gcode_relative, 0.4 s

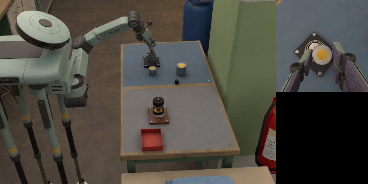R 635 403 154, 37 37 -85, 70 -71 -1, 32. Base. Camera 611 -1439 1196, -3 79 -61, 100 1 -3

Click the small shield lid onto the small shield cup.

G91 G1 X0.6 Y21.2 Z-3.2 A0.0 B-0.3 C1.0 S21.9
